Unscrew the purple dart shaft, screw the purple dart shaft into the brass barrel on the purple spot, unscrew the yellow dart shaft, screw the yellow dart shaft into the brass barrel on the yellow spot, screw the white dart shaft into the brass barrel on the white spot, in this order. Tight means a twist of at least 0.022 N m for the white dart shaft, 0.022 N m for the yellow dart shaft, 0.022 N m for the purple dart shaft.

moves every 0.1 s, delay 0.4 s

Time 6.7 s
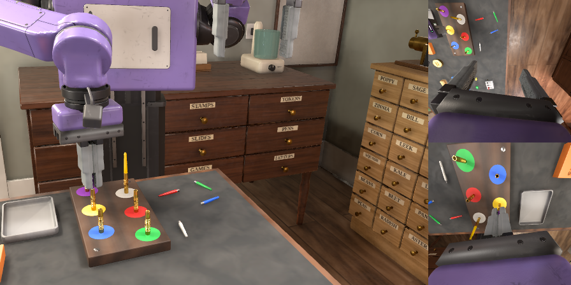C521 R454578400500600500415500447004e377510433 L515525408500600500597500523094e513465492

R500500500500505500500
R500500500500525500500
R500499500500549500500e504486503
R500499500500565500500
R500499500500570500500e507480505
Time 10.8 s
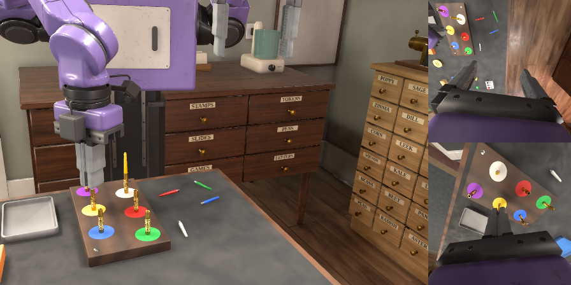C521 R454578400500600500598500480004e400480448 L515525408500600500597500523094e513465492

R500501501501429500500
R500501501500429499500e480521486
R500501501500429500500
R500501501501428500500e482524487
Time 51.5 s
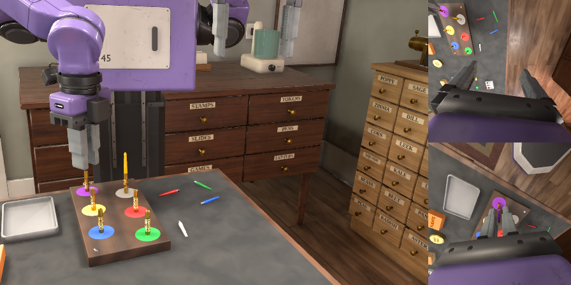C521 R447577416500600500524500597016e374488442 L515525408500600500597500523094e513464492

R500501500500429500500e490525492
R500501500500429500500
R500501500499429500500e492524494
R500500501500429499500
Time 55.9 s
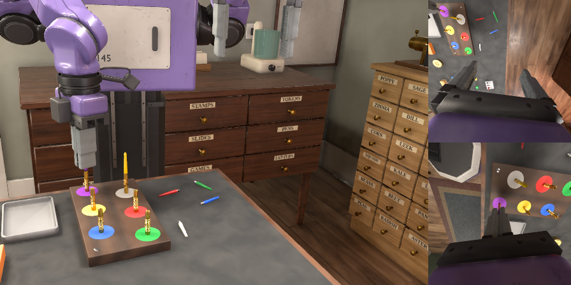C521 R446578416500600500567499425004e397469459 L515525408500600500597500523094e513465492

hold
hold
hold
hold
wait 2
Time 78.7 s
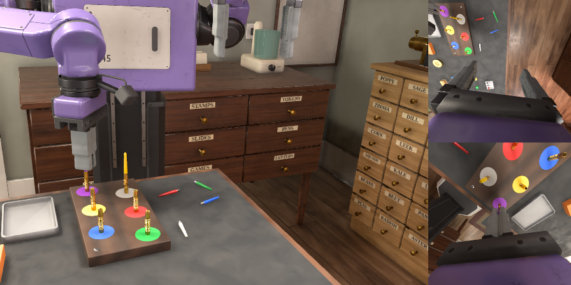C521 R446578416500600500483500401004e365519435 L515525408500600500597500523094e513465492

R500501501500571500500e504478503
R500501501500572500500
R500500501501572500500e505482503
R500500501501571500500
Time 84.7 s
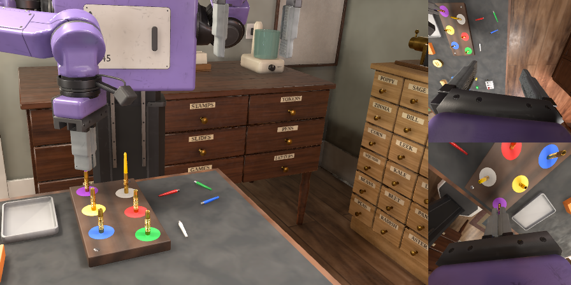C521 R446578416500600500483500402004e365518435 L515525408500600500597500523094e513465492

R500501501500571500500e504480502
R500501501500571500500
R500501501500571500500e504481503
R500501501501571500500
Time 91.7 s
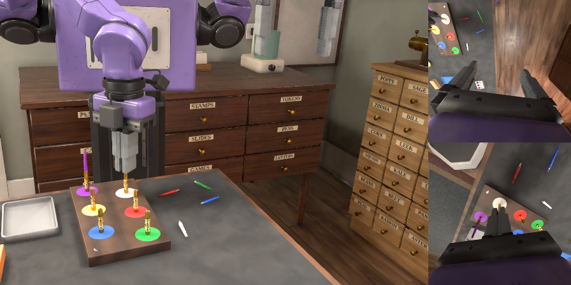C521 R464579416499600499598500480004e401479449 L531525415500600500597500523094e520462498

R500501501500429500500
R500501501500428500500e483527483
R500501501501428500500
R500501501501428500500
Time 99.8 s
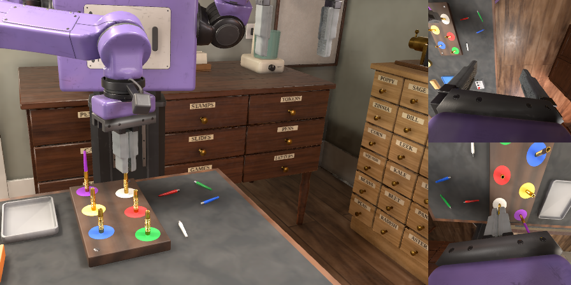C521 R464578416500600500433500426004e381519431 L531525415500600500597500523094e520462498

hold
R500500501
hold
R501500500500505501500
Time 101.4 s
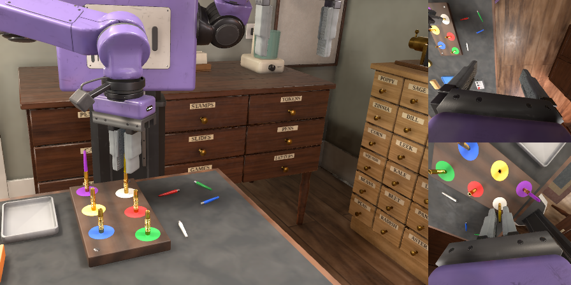C521 R464578416500600500418500557016e384505434 L531525415500600500597500523094e520462498

R500499499500571500500
R500500500500571500500e512477512
R500499500500571500500
R499500500500571500500e514478515
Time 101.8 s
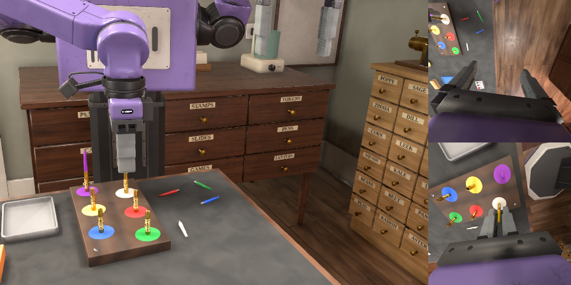C521 R464578417500600500493500600016e388495437 L531525415500600500597500523094e520463498

R499500500500571500500
R500500500500571500500e518479518
R500499500500572500500
R500499500500572500500
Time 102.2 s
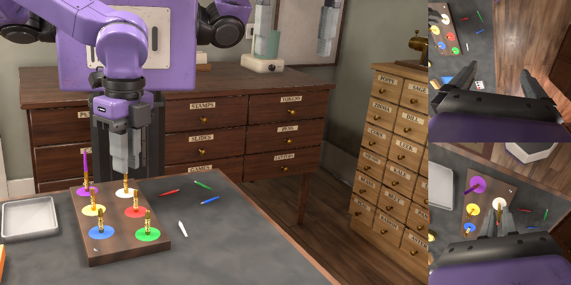C521 R464578417500600500574500568016e393487442 L531525415500600500597500523094e520462498

R500499500500571500500e522483522
R500500500500571500500
R500500500500571499500
R500500500500567500484e522490522
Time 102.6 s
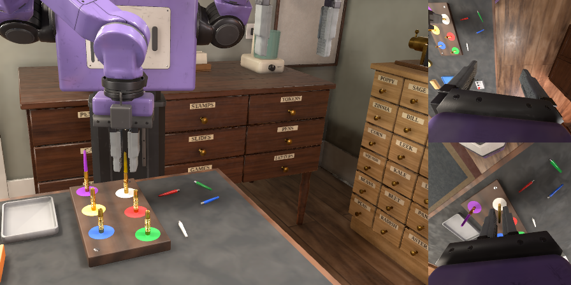C521 R464578417500600500599500484016e401479449 L531525415500600500597500523094e520462498

R500499500500546500500
R500499500500522500500
hold
R500499501500496500500
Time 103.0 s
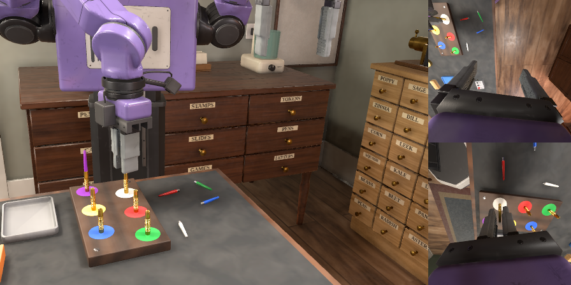C521 R464578416500600500549500413016e410474458 L531525415500600500597500523094e520462498

R500499501500475500500
R500498501500451500500e482506484
R500497501500434500500
R500496501500429500500e473513476
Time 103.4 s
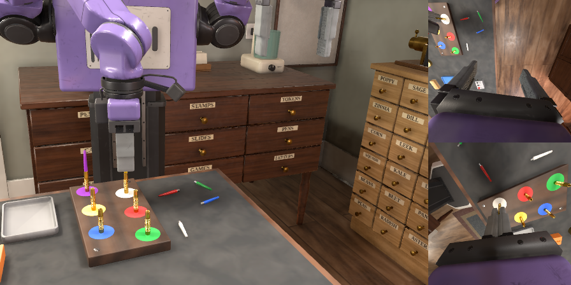C521 R464578416500600500521500402004e411474459 L531525415500600500597500523094e520462498

R500496501501429499500e473515476
R500496501501429499500e474518476
R500496501500429499500e476519478
R500496501500429500500e478521479
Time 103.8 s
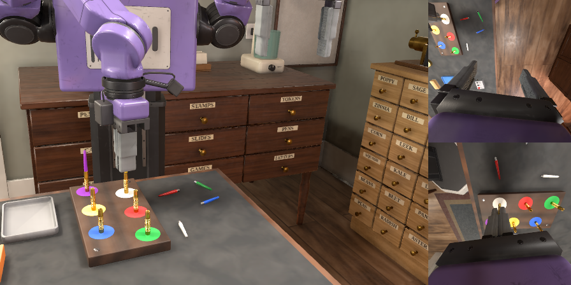C521 R464578416500600500573500431004e404476453 L531525415500600500597500523094e520462498

R500496501500429500500e480522481
R500496501500429500500e482523482
R500496501500429499500e483523484
R500497501500429499500e485524485
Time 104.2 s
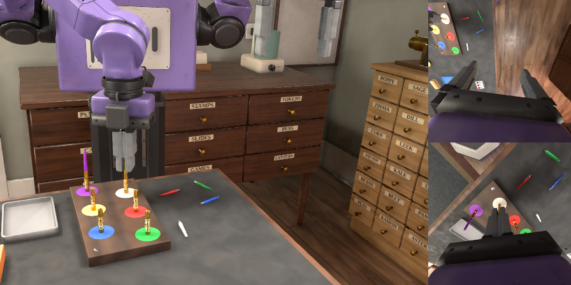C521 R464578416500600500599500514004e395483445 L531525415500600500597500523094e520462498

R501497501500429500500
R501497501500429500500e488525488
R501497501500429500500
R501497501500429499500e489526490
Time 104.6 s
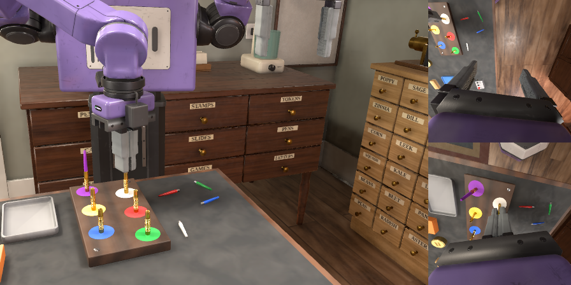C521 R464578416500600500551500586004e389492439 L531525415500600500597500523094e520462498

R500497501500429499500
R500497501500428499500e491524493
R500497501500428500500
R500497501500429500500e496525494
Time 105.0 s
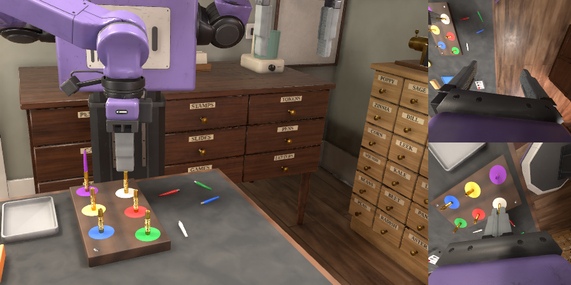C521 R464578416499600500465500594004e385501435 L531525415500600500597500523094e520462498

R500497501500429500500
R500497501500429499500e495523496
R500497501500429499500e497523497
R500497501500433500500
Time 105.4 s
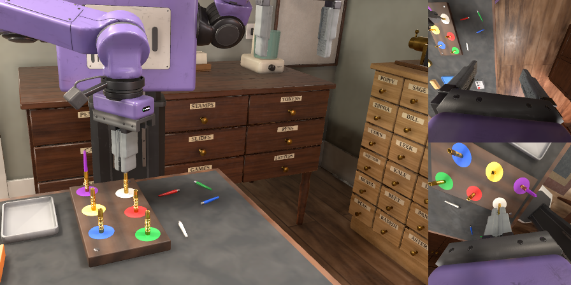C521 R464578416500600500409500541004e383507433 L531525415500600500597500523094e520462498

R500497501500453500500
hold
hold
hold
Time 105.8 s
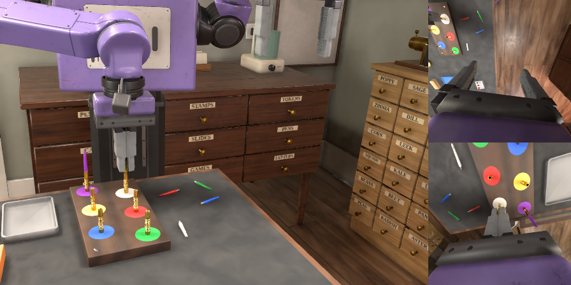C521 R464578416500600500417500445004e382518432 L531525415500600500597500523094e520463498

R500497501500500500500
R500497501500500500512
hold
hold
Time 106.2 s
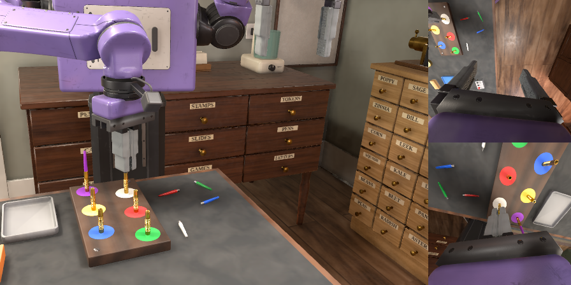C521 R464578416500600500437500423004e381520431 L531525415500600500597500523094e520463498

hold
R500501500500504500500
R500502500500525500500e501497500
R500502500500548500500
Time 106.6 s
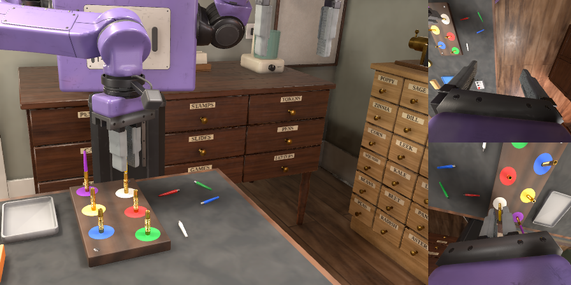C521 R464577416500600500437500422016e381519432 L531525415500600500597500523094e520463498

R499502501500565500500
R499501501500570500500e502478503
R500500500500571500500
R500499500501572500500e504477505
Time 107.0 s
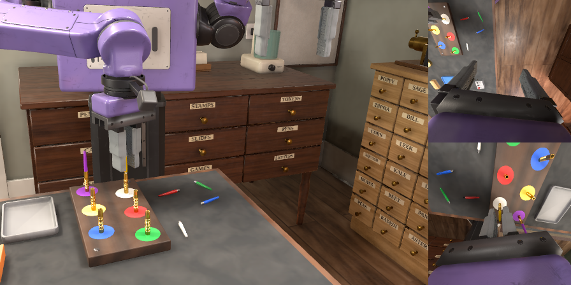C521 R464578416500600500419500442016e382518432 L531525415500600500597500523094e520462498

R500499500500572500500e505478505
R500499500500572500500
R500499500500571500500
R500499500500571500500e508475508
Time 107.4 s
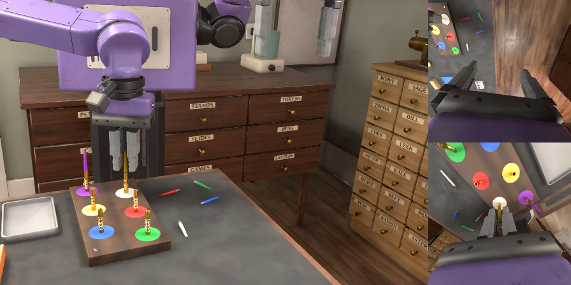C521 R464578417500600500401500515016e382511432 L531525415500600500597500523094e520462498

R500499500500571500500
R500500500501571500500e510477510
R500500500501571500500
R500500500500571500500e512477513
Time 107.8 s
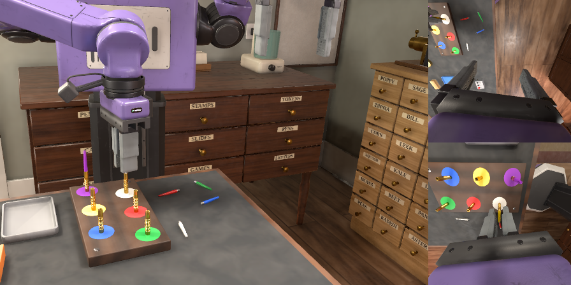C521 R464578417500600500451500587016e385502435 L531525415500600500597500523094e520462498

R500499500500571500500
R500499501500571500500e515478515
R500499500500571500500
R500500500500571500500e518479518
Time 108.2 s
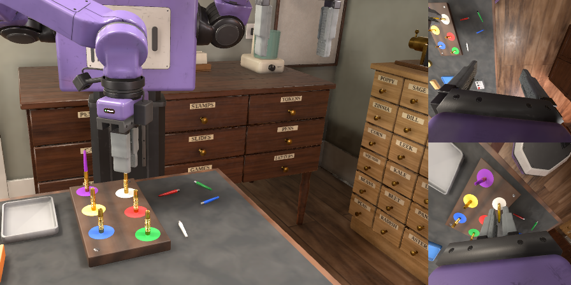C521 R464578416500600500547500588016e390491439 L531525415500600500597500523094e520462498

R500500500500571500500
R500499500500571500500
R500499500500571500500e522482521
R500499500500571500500
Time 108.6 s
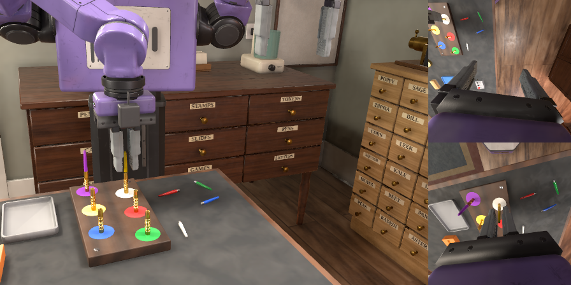C521 R464578417500600500598500518016e396483445 L531525415500600500597500523094e520463498

R499500500500571500500
R500500500500567500484e522490522
R500500500500546500500
R500499500500523500500
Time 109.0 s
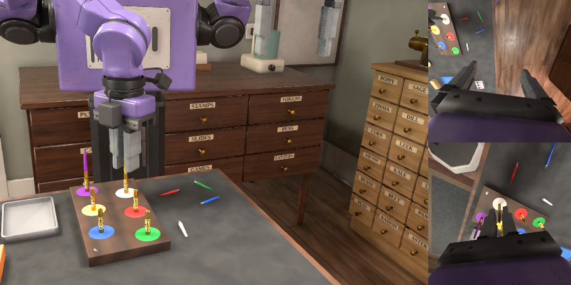C521 R464578417500600500575500434016e404476453 L531525415500600500597500523094e520462498

hold
R500499500500496500500
R500500501500474500500
R500500501500451500500
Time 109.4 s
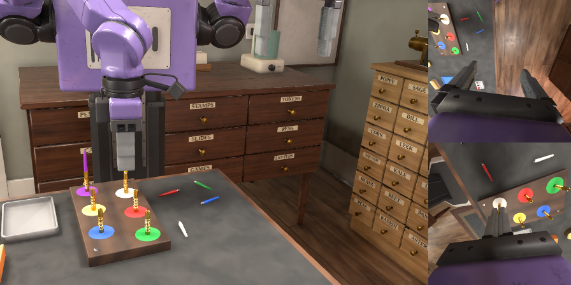C521 R464578416500600500523500403004e410474458 L531525415500600500597500523094e520462498

R500500501500435499500e475510477
R500500500501430499500
R500500500501428500500
R500500500500428500500e476520476
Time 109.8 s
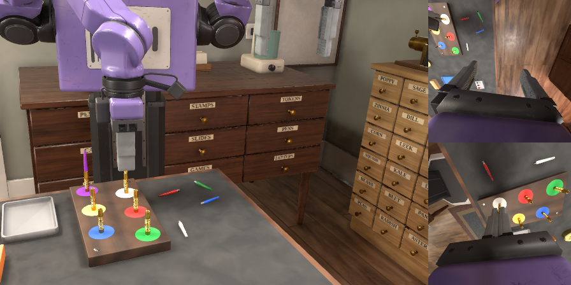C521 R464578416499600500547500412004e409474457 L531525415500600500597500523094e520462498

R500500500500429500500
R500500500501429499500
R500500500501429500500e480524480
R500500500500429500500
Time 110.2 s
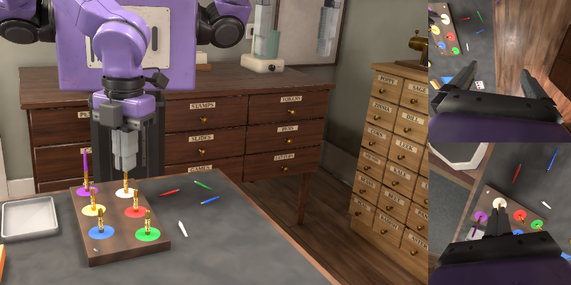C521 R464578417500600500598500481004e400480448 L531525415500600500597500523094e520462498

R501500500500429500500e483526483
R501500500500429499500
R501500501500429499500e486527486
R501500501500429499500
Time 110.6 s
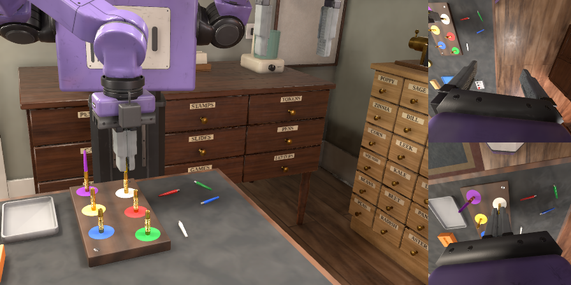C521 R464578416500600500583500556004e394486443 L531525415500600500597500523094e520462498

R501500501500429500500e490526489
R501500501500429500500
R501500501500429500500e492526491
R501500501501428500500
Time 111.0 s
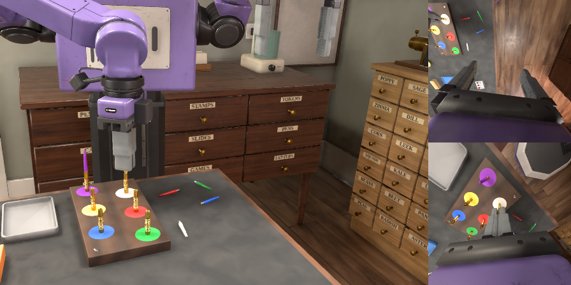C521 R464578416500600500497500600004e387497437 L531525415500600500597500523094e520462498

R501500501501428500500e495527493
R501500501501429499500
R500500502500429499500e495526495
R500500502500429499500
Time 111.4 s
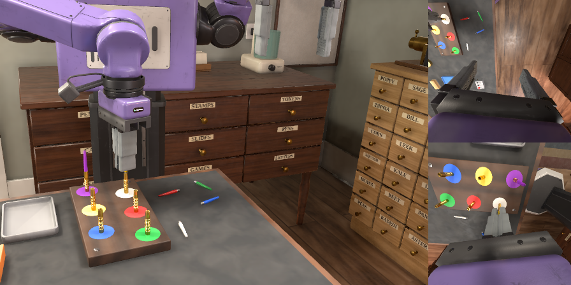C521 R464578416500600500420500560004e384506434 L531525415500600500597500523094e520462498

R500500502500428500500e498524497
R500500502501433500500
R500500501501454500500
R500500501500477500500
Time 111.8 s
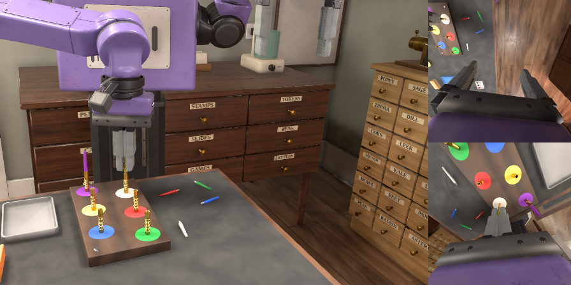C521 R464578416500600500403500475004e382514432 L531525415500600500597500523094e520462498

hold
R500500501500499500500
hold
R500500501501500500512
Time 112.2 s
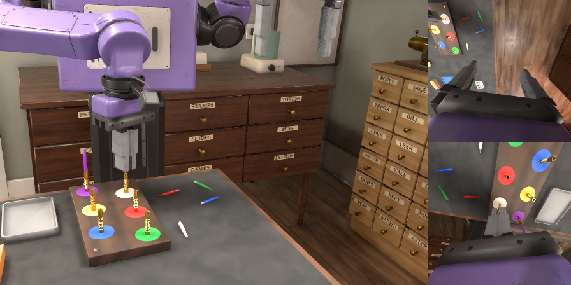C521 R464578416500600500436500423004e382520431 L531525415500600500597500523094e520462498

hold
R499500501500500500500
hold
R500500500500505500500
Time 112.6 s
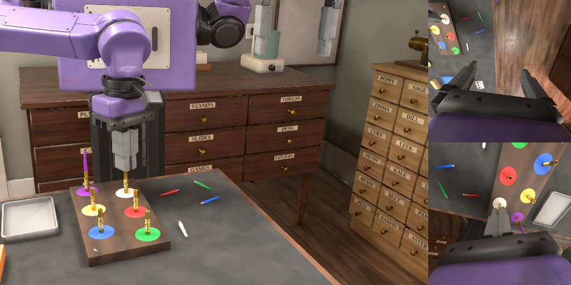C521 R464578416500600500437500422017e382520431 L531525415500600500597500523094e520462498

R500499500500525500500e501495500
R500499500500549500500
R500499500500565500500
R500499500500570500500e504478503
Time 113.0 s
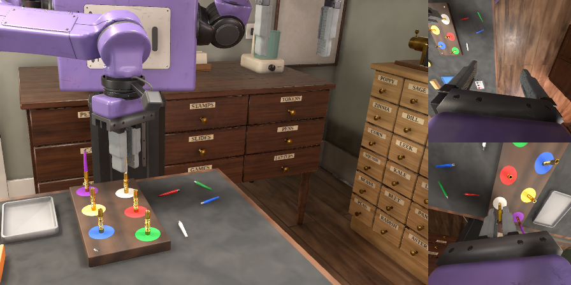C521 R464578417500600500437500422016e381520431 L531525415500600500597500523094e520462498

R500499500500571500500
R500499500500571500500e503478505
R500499500500571500500
R500500500500572500500e506477506
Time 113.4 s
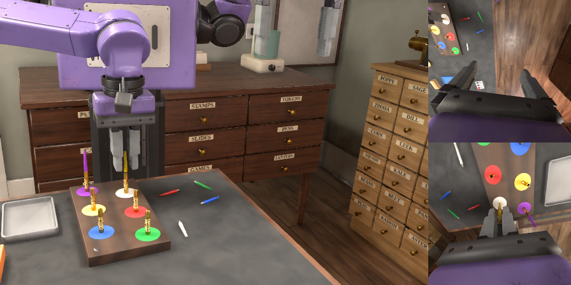C521 R464578417500600500404500471016e382515432 L531525415500600500597500523094e520461498

R500500500500572500500
R500500500500571500500e508479507
R500499500501571500500
R500499500501571500500
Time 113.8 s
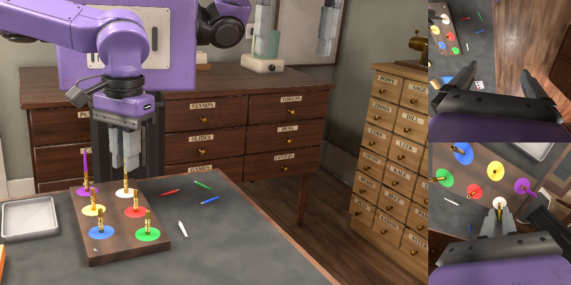C521 R464578416500600500425500566016e384505434 L531525415500600500597500523094e520462498

R500499500500571500500e512475512
R500500500500571500500
R500500501500571500500e513477513
R500500500500571500500
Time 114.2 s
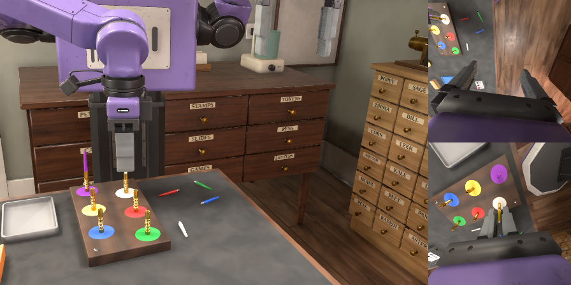C521 R464578416500600500505500600016e387496437 L531525415500600500597500523094e520462498

R500499500500571500500e517478516
R500499500500571500500
R500499501501571500500
R500500500500571500500e520481521
